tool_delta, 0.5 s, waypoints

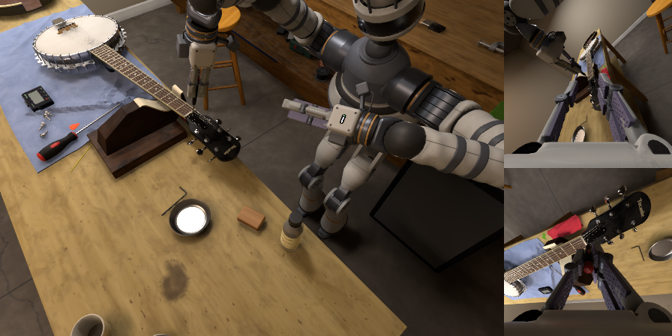R -139 475 584, -24 97 6, 28 12 -95, 13. L 93 454 488, -81 17 56, 47 75 46, 35. Camera 670, 0 81 58, 100 0 0

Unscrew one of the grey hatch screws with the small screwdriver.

R499499502500501376487 L500500500
